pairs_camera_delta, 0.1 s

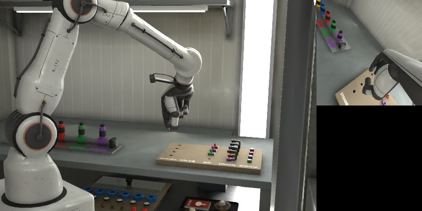R 42 87 1506, -2 98 19, -20 -19 96, 13, tips 24 42 154, 25 91 157, 9 62 105, -14 57 94, -30 55 84. Base. Camera 472, 1 -98 -19

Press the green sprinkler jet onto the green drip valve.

position x=+61 y=+10 z=-18 rotation rx=-0.2 ry=-3.3 rz=-1.1 grip=-1 thumb thumb_x=+0 thumb_y=+0 thumb_z=+0 index index_x=+0 index_y=-1 index_z=+0 middle middle_x=+0 middle_y=+0 middle_z=-1 ring ring_x=+0 ring_y=+0 ring_z=-1 little little_x=+0 little_y=+0 little_z=+0 | base forward=+0 left=+0 turn_left=+0.0
